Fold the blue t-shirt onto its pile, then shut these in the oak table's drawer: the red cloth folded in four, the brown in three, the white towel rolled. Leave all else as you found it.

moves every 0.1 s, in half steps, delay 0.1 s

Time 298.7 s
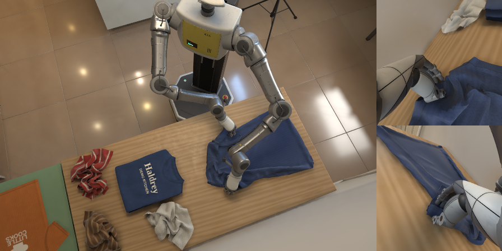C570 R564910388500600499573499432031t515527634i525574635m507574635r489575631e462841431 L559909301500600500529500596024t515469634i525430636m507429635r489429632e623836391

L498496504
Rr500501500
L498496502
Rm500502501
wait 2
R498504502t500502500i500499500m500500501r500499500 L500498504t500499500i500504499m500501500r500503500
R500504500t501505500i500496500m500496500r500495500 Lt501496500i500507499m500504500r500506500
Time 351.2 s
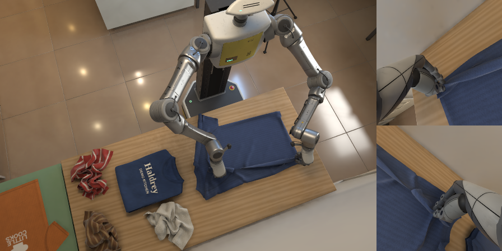C570 R544890322493598520531521407000t517540635i524554635m507554636r489551632e475781368 L663900338493598520468479592000t517459635i525444636m506445637r489448632e686843437

Rt503525490 Lt503476490
Rt503525490 Lt503475491
R500498500t503525490 Lt503475491
Rt503525490 Lt503475491
Rt503525490 Lt503476490
Rt503525490 Lt503476490
Rt503525490 Lt503476490
R498512514502500502500t503525490 L499504506502500500500t503476490
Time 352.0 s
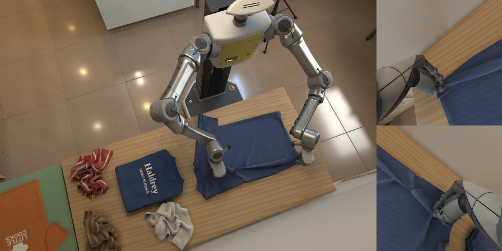C570 R544890321493598520532521407000t517540635i524554635m507554636r489551632e475781368 L663900338493598520468479592000t517459635i525444636m506445637r489448632e686843437

R493532525506500503500t503525490e511514493 L499512510506500503500t503476490
R490544533508500503500t503525490e509522493 L496518514508500503500t503476490
R488546533508500503500t503525490e509526493 L496516514508500503500t503476491
R488546535508500503500t503525490e509526493 L496516514508500503500t503475491
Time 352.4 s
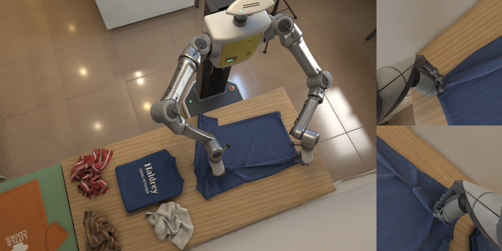C570 R543896326492597523531525408000t517540635i524554636m507554636r489551632e476784367 L662903339492597523469475592000t517459635i525444636m506445637r489448632e685844437

R490546535508500503500t503525490m499492496 L496516514510500503500t503476491
R493532525506500501500t502520492i499489495m499495497r500503500 L499512510t502480492i498510496m500507495r500498500
Rt500507497i501502499m499505499r500511501 L499504506t500494497i499499499m501497498r500492500
R500498504t499494499i501513501m499511499r500516500 Lt499506499i500488501m501485501r500488500
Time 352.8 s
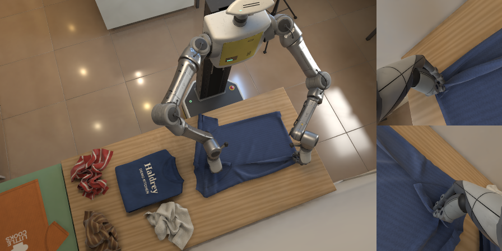C570 R540906332490595529531530410000t517540635i524554636m507554636r489552631e476789366 L662906342490595529469469590000t517459635i525444636m506445637r489448632e684844436

Rt498490500i500515501m500512500r500512500 Lt498510500i500485501m500485500r500485500
Rt498488500i499515499m500512500r500508499 Lt498512500i500487500m499488499r500489500
Rt499494500i499507499m500507500r500505500 Lt499507500i500496499m499497498r500493500
Ri499502499m500503500 Lt500502500m500500499
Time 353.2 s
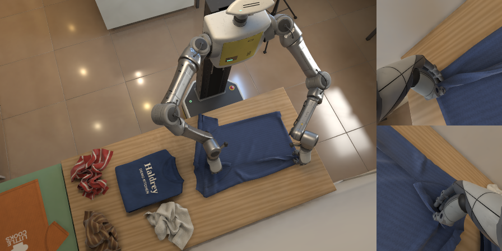C570 R540906332490595529531531410021t515532634i525570635m506568635r489568631e476789367 L662907342490595529469469590023t515468634i525429636m506429636r489432631e684844436

hold
Ri500499500 Lt500499500i500501500
Ri500501500
Rt500504500i500499500m500499500r500497500
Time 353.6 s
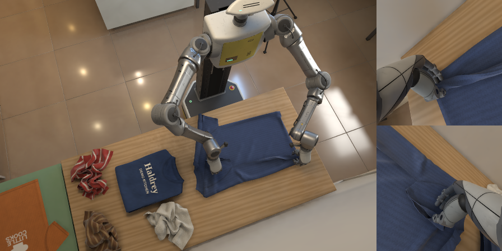C570 R540906332490595529531531410023t515531634i524570635m506570635r489570632e476789367 L662907342490595529469469590023t515469634i525430635m507430635r489430632e684844436

Rt501509498i500497499m500498499r500496500
R496498516498500500500t501510498i500495499 L497498512498500500500
R490500533496500500500t499497500i500500501m500501500r500502500 L491498525496500500500
R485498543494500499500m500501501 L490498533494500499500
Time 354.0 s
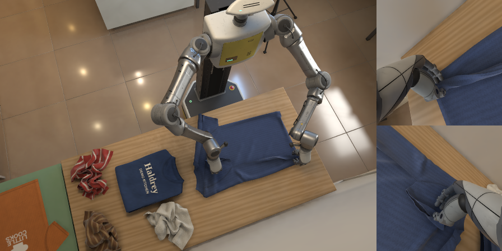C570 R540906333491595529531530410014t517538633i524568634m506568634r489567632e475789367 L661907343490595529469470590022t515469634i525430635m507430635r489430632e685845437

R484498546494500497500 L490498533492500497500
R487498545494500497500 L490498533494500497500
R487500543494500497500 L490500533494500497500e515506524
R487502545494500497500e472514515 L490500531494500499500
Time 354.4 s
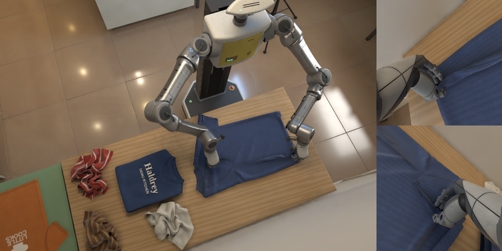C570 R537906342492597524531525408022t515532634i524570636m506570635r489570632e467792371 L659906349492597524469475592022t515469634i525430635m507430635r489430632e688848444

R487500545494500497500e474508513 L490500531494500499500
R490498531496500500500 L495498524
R496500514498500500500
L500500502
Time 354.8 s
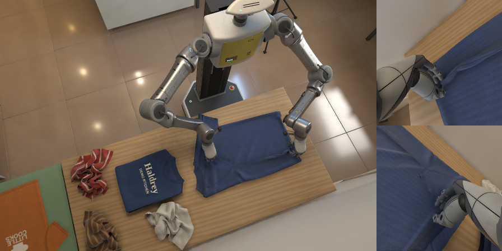C570 R534906350493598520531521407022t515531634i524570636m506570635r489570632e461794374 L657906355493598519468480593022t515469634i525430635m507430635r489430632e691849450

hold
hold
hold
R497476506t500498501i500503500m500503500r500503500 L499478510t500503500i500497500m500498500r500497500
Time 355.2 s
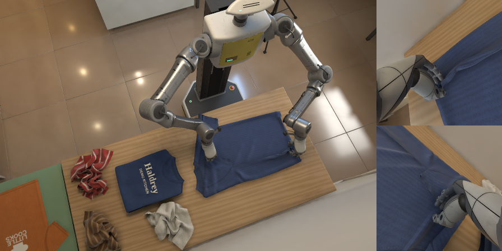C570 R534906350493598519531521407022t515531634i524570636m506570635r489570632e461795374 L657907355493598520468479592022t515469634i525430635m507430635r489430632e691849450

R495456509t499496501i500504500m500504500r500504500 L496458514t499504500i500496500m500496500r500496500
R495448511r500504500 L496450516m500497500
R495448507500498500500t500498500 L496452516500502500500
R493452493498486498500 L501454506498514500500
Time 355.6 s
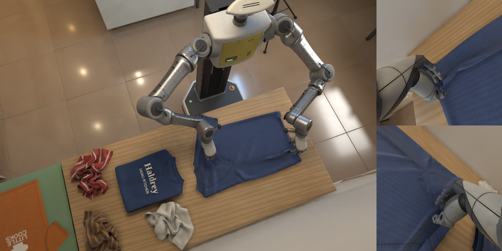C570 R533899352494598519531520407028t515528635i524573636m506573635r489573632e458790376 L656900357493598519468479593029t515472634i525427635m507427635r489426632e693847451

R492456479497476496500 L508456497496526500500
R491458475495472495500e488464517 L509456493496532502500
R491458475493472495500 L511456493496532502500
R491456475493470495500 L509456493496532502500
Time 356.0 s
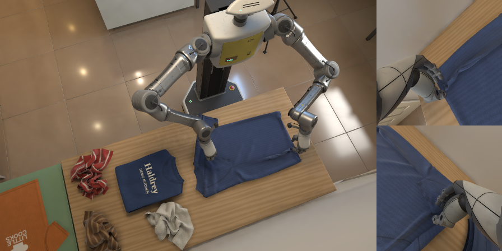C570 R532889348493599516546517413029t515528634i524573636m506573635r489574632e454782381 L658890357497598518484482597030t515473634i525426635m507427635r489426632e698841451

R491456475495470495500 L509454493496532502500
R489458475495472493500 L509456493496532502500
R489460475495472493500e488476517 L511456493496532502500
R491460477495472495500e492478513 L511456493496532502500
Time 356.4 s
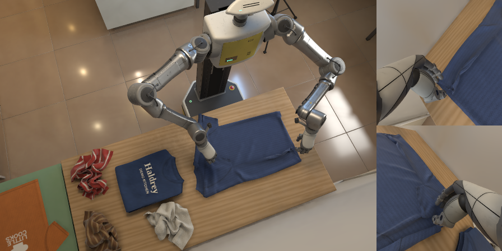C570 R529880341495599509565510424029t515528634i524573636m506573635r489574632e450775385 L659881355500599515509485598030t515473634i525426635m507427635r489426632e702834452

R491458475495472495500e499472510 L511456493494532501500
R491458475495470495500e509462505 L511456493494532501500
R493458477495472495500e522452499 L511458495496532502500
R496466481494478497500e535446490 L509464495498524502500
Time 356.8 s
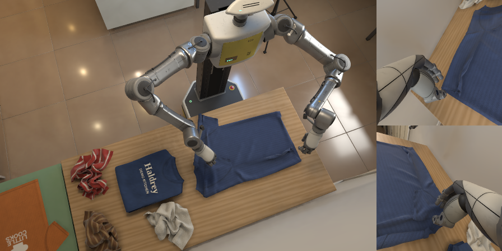C570 R527871335497600504580505441030t515528634i524573636m506573635r489574632e449768389 L662872352503599511533489594030t515473634i525426635m507427635r489426632e705826451

R494472483496484500500e546440485 L506472497498518500500
R488476480496486500500e538454488 L504478498498516500500
R493478489496486500500e525474493 L504480498498514502500
R502488502498492500500e515490494 L502486500498510502500
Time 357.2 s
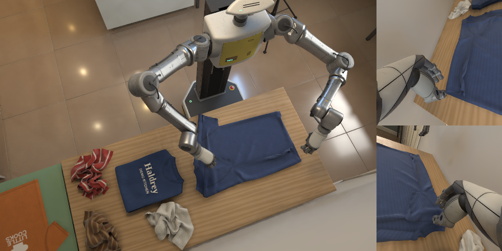C570 R525865330500600500588500452030t515528634i524573636m506573635r489574632e455757388 L663865351505600508548491587030t515473634i525426635m507427635r489426632e706821450

Re509498493
R502498504e507502493
Re507502493
Re507502495
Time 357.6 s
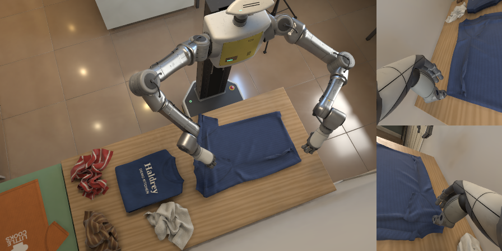C570 R526864330500600500590500456030t515528634i524573636m506573635r489574632e456756388 L664864351504600507552492585030t515473634i525426635m507427635r489426632e706820450

R502498504500498500500e505502495
hold
hold
R502500502 L502498502
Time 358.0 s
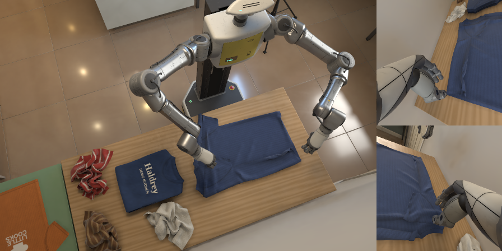C570 R526863330500600500590500456030t515528634i524573636m506573635r489574632e456755388 L664864351504600507552492585030t515473634i525426635m507427635r489426632e706820450

R506500501 L506498501 B499500499
R510498497 L510498499500498500500 B497499498
R515498494 L512498499 B495499497
R517498492500498500500 L514498500500498498500 B493499496
